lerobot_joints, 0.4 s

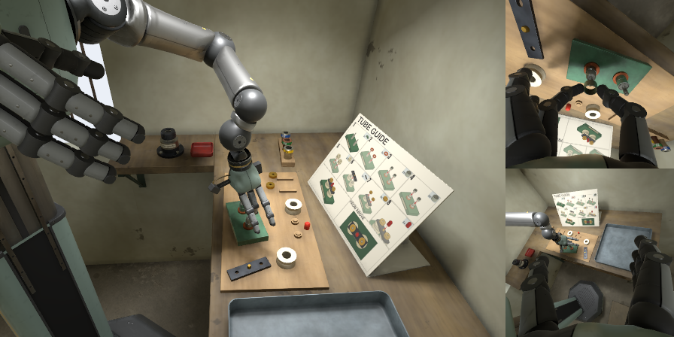R joints 95 58 -55 137 -64 11 -138, 439 -47 572, 35 71 -61, 82 -55 -17, 126, tips 0 -75 145, 23 74 147, 0 74 147, -23 74 147. L joints 26 67 -50 119 -80 -38 99, 375 368 106, 12 12 -99, -84 53 -4, 18, tips 0 20 145, 23 -88 140, 0 -16 147, -23 -88 140. Torso joints 924. Base. Camera 707 -227 695, -40 73 -56, 87 49 3
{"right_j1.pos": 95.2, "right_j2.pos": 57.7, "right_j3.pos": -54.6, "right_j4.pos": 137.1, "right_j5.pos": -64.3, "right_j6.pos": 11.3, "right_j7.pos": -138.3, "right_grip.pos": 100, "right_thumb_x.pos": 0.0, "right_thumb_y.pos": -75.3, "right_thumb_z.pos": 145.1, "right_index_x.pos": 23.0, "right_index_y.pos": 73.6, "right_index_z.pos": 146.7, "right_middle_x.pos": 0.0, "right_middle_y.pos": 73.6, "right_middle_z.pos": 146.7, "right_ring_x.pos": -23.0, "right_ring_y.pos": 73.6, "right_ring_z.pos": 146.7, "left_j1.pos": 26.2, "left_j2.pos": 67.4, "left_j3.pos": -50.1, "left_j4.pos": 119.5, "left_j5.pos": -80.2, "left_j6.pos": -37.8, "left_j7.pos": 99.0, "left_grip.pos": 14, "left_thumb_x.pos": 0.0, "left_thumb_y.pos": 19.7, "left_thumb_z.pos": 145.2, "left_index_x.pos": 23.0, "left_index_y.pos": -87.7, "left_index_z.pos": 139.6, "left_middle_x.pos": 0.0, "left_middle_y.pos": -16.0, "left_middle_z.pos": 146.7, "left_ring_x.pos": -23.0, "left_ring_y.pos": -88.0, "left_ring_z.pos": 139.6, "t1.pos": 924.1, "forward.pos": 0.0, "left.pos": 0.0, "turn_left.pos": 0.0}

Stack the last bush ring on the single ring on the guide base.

{"right_j1.pos": 95.3, "right_j2.pos": 57.7, "right_j3.pos": -54.6, "right_j4.pos": 137.1, "right_j5.pos": -64.3, "right_j6.pos": 11.3, "right_j7.pos": -138.2, "right_grip.pos": 100, "right_thumb_x.pos": 0.0, "right_thumb_y.pos": -75.3, "right_thumb_z.pos": 145.1, "right_index_x.pos": 23.0, "right_index_y.pos": 73.6, "right_index_z.pos": 146.8, "right_middle_x.pos": 0.0, "right_middle_y.pos": 73.6, "right_middle_z.pos": 146.8, "right_ring_x.pos": -23.0, "right_ring_y.pos": 73.6, "right_ring_z.pos": 146.8, "left_j1.pos": 26.3, "left_j2.pos": 67.0, "left_j3.pos": -53.7, "left_j4.pos": 116.6, "left_j5.pos": -74.8, "left_j6.pos": -39.1, "left_j7.pos": 95.2, "left_grip.pos": 2, "left_thumb_x.pos": 0.0, "left_thumb_y.pos": 15.3, "left_thumb_z.pos": 143.9, "left_index_x.pos": 23.0, "left_index_y.pos": -87.9, "left_index_z.pos": 139.5, "left_middle_x.pos": 0.0, "left_middle_y.pos": -9.5, "left_middle_z.pos": 144.4, "left_ring_x.pos": -23.0, "left_ring_y.pos": -87.4, "left_ring_z.pos": 140.3, "t1.pos": 924.1, "forward.pos": -0.1, "left.pos": -0.1, "turn_left.pos": 0.0}
